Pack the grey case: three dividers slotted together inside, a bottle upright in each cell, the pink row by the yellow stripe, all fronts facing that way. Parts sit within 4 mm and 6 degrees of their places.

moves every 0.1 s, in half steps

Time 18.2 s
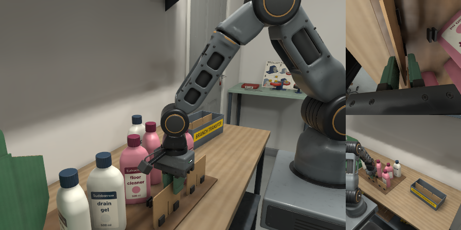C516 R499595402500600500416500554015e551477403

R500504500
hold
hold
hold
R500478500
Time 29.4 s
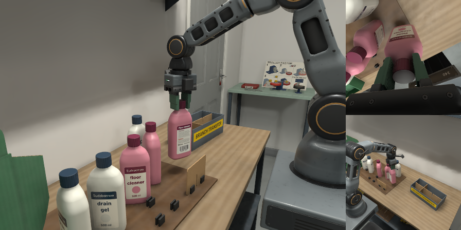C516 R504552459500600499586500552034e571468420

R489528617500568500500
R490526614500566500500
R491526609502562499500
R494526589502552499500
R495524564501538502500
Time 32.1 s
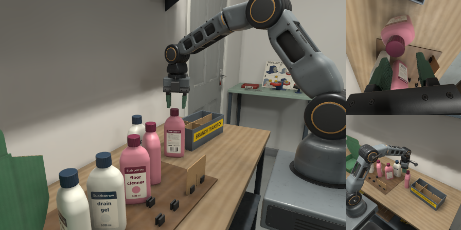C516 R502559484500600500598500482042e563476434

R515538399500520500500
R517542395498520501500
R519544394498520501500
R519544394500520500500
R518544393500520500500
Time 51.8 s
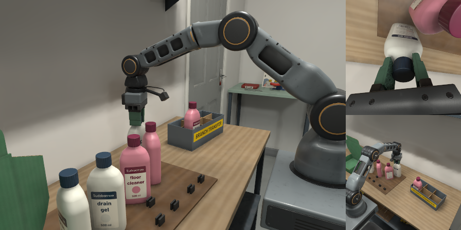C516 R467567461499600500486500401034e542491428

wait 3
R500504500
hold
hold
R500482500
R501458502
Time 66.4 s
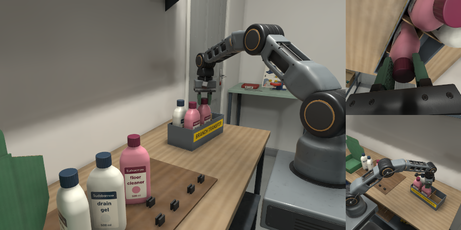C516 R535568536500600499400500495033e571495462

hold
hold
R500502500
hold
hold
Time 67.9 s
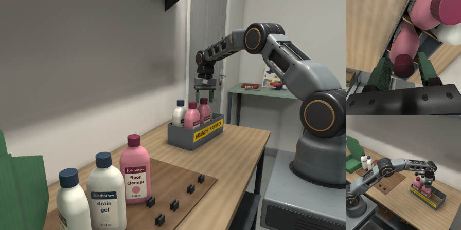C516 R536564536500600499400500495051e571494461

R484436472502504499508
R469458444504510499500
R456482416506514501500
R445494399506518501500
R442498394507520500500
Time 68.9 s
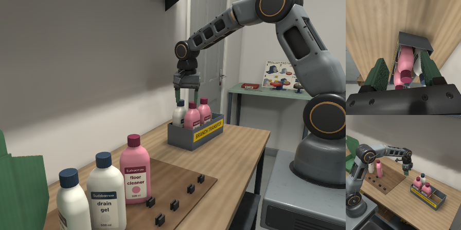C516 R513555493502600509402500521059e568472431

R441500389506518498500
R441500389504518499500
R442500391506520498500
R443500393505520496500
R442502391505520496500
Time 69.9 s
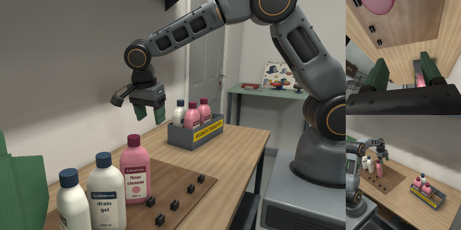C516 R481555431514597520417500556059e553476410

R452502408503516498500
R465502432503512498500
R474500455502508499500
R486500478
hold
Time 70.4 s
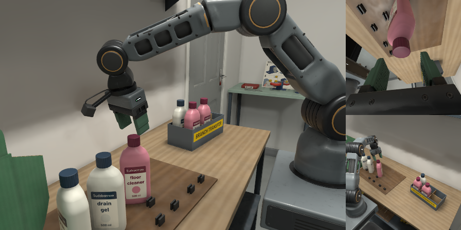C516 R472555414518596522423500564059e545482404

hold
hold
R503512500
R503526500499500498500
R503538500
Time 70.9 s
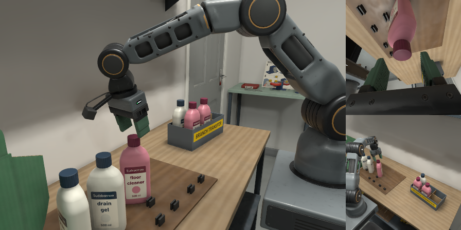C516 R472557414517596521423500564059e544482404

R501542502500500500460
R501538502500500500460
R500530500500500500460
R500518500
R500506500500500500460
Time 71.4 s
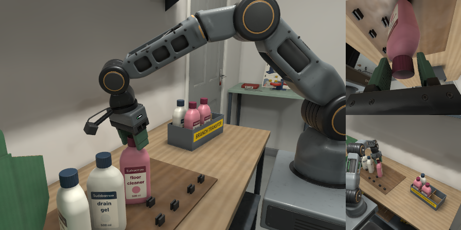C516 R473566414518596521423501564048e542485404

R500500500500500500460
R501500502500500500490
R501502502500500500490
R500502500500500500490
R500502500500500500490
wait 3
R500482500
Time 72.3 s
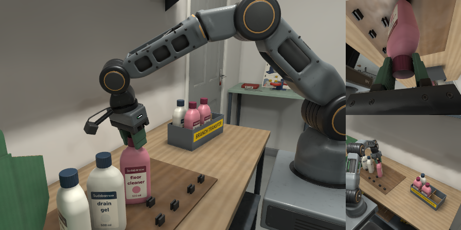C516 R473566414518596521423500564033e542485404

R501458502
R505424506
R512404513500498500500
R526414535500494500500
R545440561501490502500
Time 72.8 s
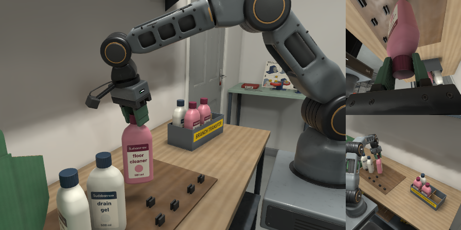C516 R475549418518596521422501562033e549479405

R562466584501486502500
R569482593500484500500
R571490597500484497500
R571490597502486499500
R571490597500486500500
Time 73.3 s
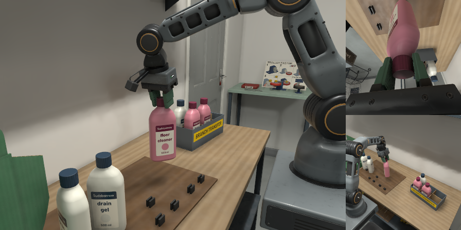C516 R493544442514596524414500551033e564469412

R573490595500484500500
R571490597500484500500
R571490597502484499500
R571490597502484499500
R571492597500484500500
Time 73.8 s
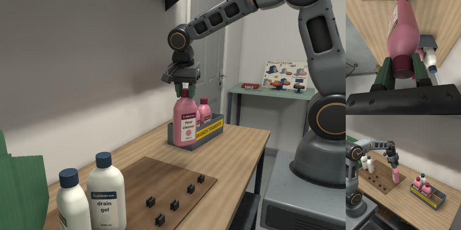C516 R512543468511596525407500538033e576465416

R572490598500484500500
R572490598502484499500
R571490597502484499500
R571490599500484500500
R569490598501484502500
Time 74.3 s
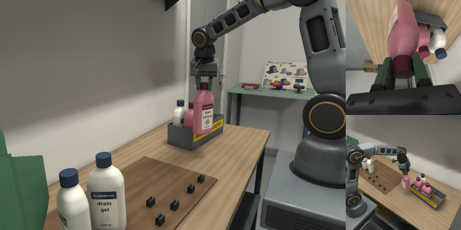C516 R531541494507596526403501524033e582465422

R569490598501484502500
R571490597502484499500
R572490598502484499500
R569492598500486500500
R571490599500486500500
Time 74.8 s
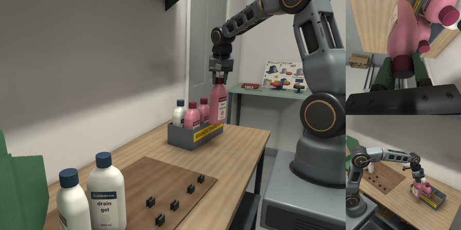C516 R550539520503596526400500509033e584468433

R568490599502484499500
R560492602503484500500
R531496599501488502500
R500498594500490500500
R466502582
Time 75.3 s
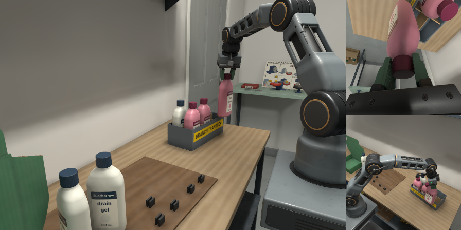C516 R561539544499597526400500498033e585479452

R449504565503498500500
R449502545
R461500528
R481498511
R494496502
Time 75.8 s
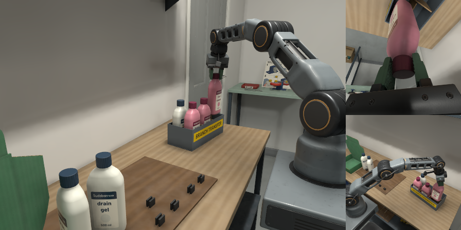C516 R551540558499596527400500496033e578493463

hold
hold
R499504498
R499512498498502501500
R500520497
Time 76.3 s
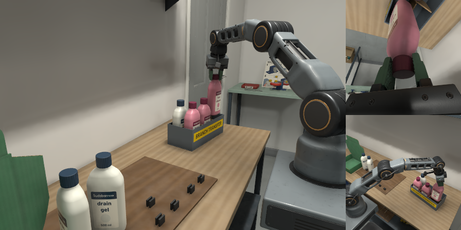C516 R550542557499596527400500496033e578493464

R502528499
R502540499
R500550500
R500562500
R500566497
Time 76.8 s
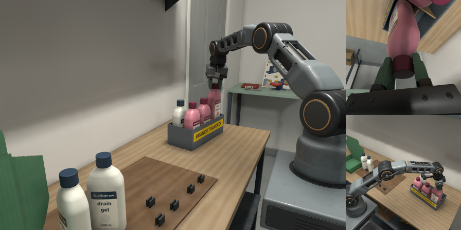C516 R551554558499596527400499497033e578494465

R500560497
R500546497
R500532497
R502520499
hold
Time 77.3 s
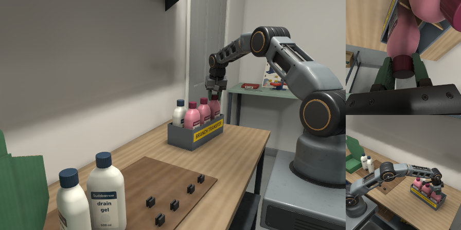C516 R551567557499596526400500497033e578497466

R500502500500500500518
hold
hold
hold
hold
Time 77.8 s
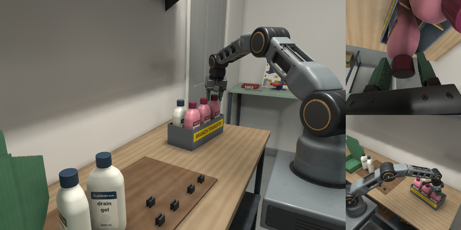C516 R551567558499596526400500497051e577497466

hold
hold
hold
R500480500
R499460498
R495442489497504500500
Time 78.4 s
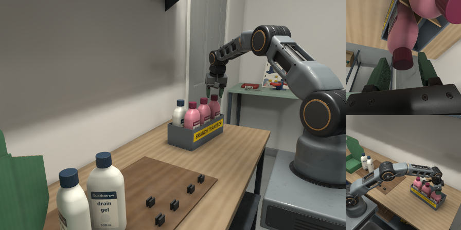C516 R551562557499597526400500497051e578496466

R488440474497512500508
R475458449493524500500
R460482422488536501500
R450496405487546502500
R446500396485552503500
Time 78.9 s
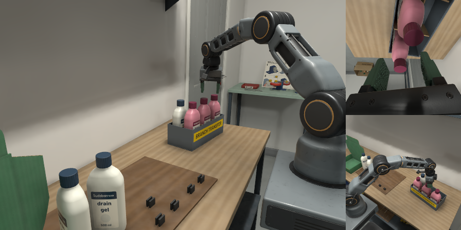C516 R543554542504598519403499522059e575486457

R442500391485554506500
R441502389485554506500
R441502389486552508500
R440500388487552509500
R439500391487554509500
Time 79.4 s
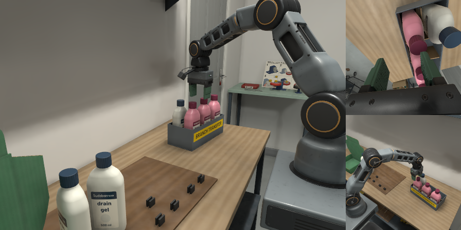C516 R526554510503600504428499569059e571477443

R439502391488554511500
R439502391489554513500
R439500391491552514500
R438500392491552514500
R436500393493554515500
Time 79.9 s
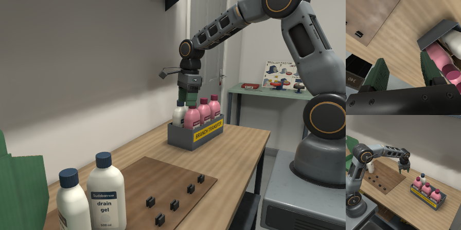C516 R510554481491600498469499595059e571471430

R437500395496554515500
R439500393497554517500
R440500395497552517500
R437500395499552516500
R439500396501554514500
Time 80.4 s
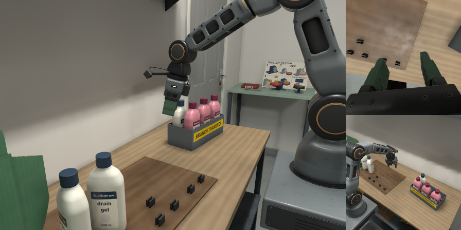C516 R494554453478597505519499598059e573467418

R439500396502554516500
R440500395505552516500
R440498398505552514500
R440498398505554514500
R440500398508554514500
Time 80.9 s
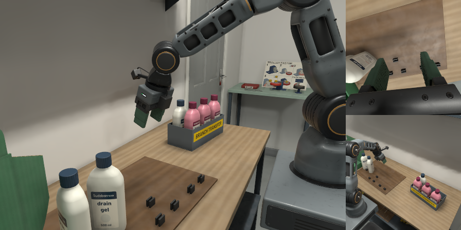C516 R478554425473593523563499578059e568467408

R443500398509554513500
R445498399510554510500
R445498399510554510500
R446500403512552509500
R454500414509544506500
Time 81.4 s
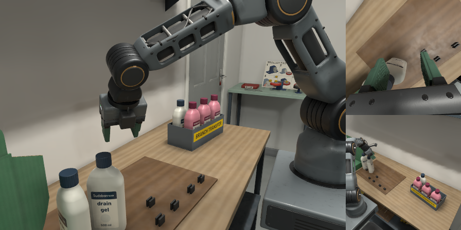C516 R464554399482588545592499539059e552477395

R462500428508536504500
R473500446507528502500
R479500458507522502500
R488500477504512502500
R495500494
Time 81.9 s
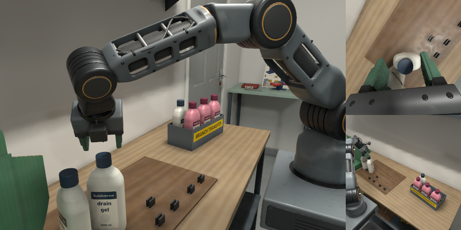C516 R458554387490585552598500520059e541488386

hold
hold
R500512503499500498500
R500526503
R500538503
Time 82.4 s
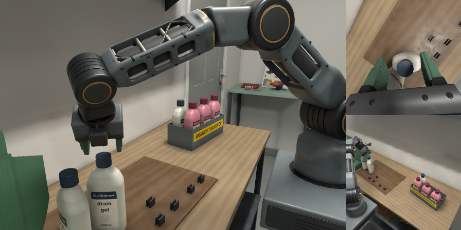C516 R458557388490585552598499520059e540489386

R498540501500500500460
R500536503500502500460
R498528501498500501460
R500516500498500501460
R502506499500500500460
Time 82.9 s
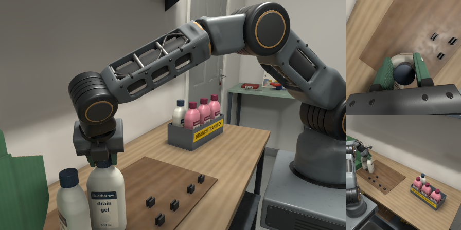C516 R458564388490585552598500519034e539492385

R500500500500500500464
R500502500
hold
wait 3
R500480500
R500456503
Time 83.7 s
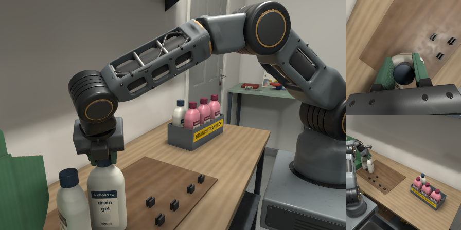C516 R458564388490585552598499520033e539491386

R499420508
R501400522501498502500
R498414551501492502500
R496444585500488500500
R493472612500486500500
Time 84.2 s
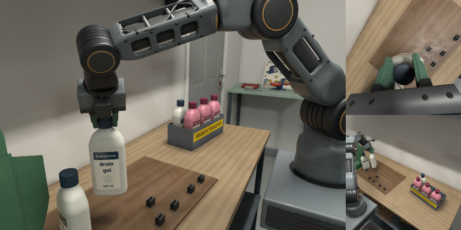C516 R457544401487585551597499526033e544484391

R491484623500484500500
R494490624500482500500
R494492624500482500500
R494492624500484500500
R492490625500484500500
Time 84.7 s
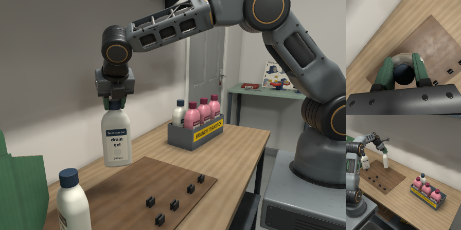C516 R454543435479585548591499540033e547480405

R494490626501484502500
R497492624501482502500
R501490623500482500500
R508490623500482500500
R515490625500482500500
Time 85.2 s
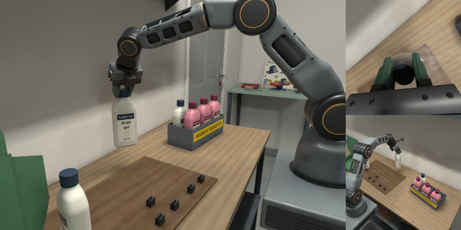C516 R454541468471585544584500555033e548481419

R524492624500482500500
R530490619500484500500
R540490615500484500500
R547490614501482502500
R553490613501482502500
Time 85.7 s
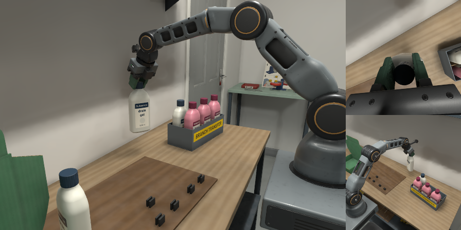C516 R464540500464585538574501568033e551484433

R559492608502482499500
R564492604502482499500
R569490603502484499500
R571490604500484500500
R570492602500484500500
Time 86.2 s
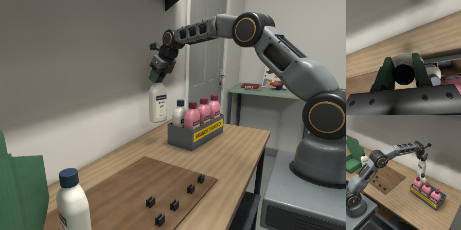C516 R481538529459586532562501578033e558489448

R570492602503484500500
R565492596503484500500
R560492585500486500500
R560496565500488500500
R562498547503488500500
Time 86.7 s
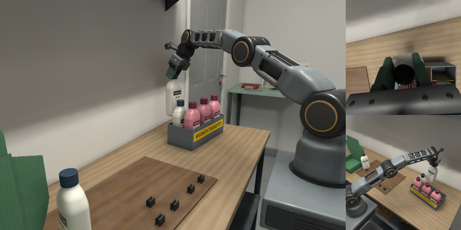C516 R498538551455586526551501586033e562504464

R565494531503490500500
R567494520500494500500
R566498499500496500500
R565500474
R556500461
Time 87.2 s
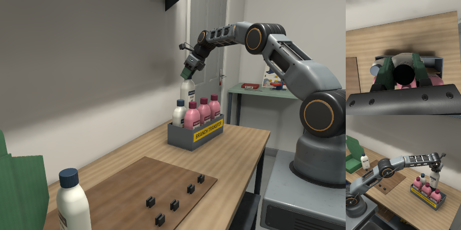C516 R515538551453585525547500588033e572495462

R542500466
R523500481
R508498491
hold
hold
hold
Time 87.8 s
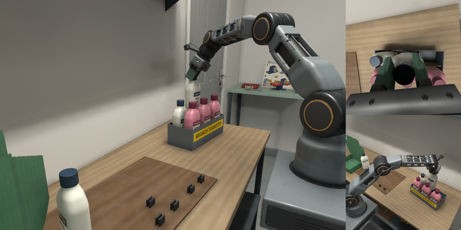C516 R520539548454585524547500588033e576487458

hold
hold
R500494500
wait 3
R500504497
R502512496497500500500
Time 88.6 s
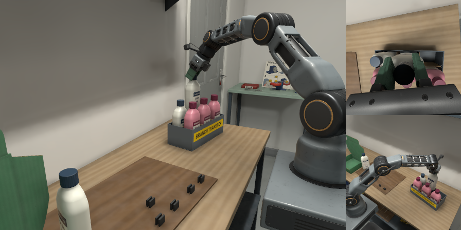C516 R519539548454585524547500588033e576487458

R500520497
R502526499
R502540499
R502550499
R502562499
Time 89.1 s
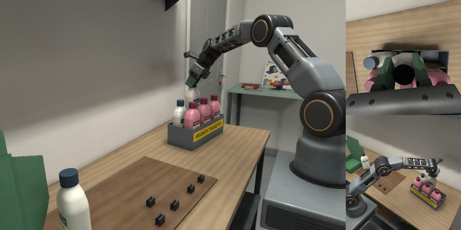C516 R519548548454586523547501588033e575489459

R502566499
R502562499
R502550499
R502536499
R500520497
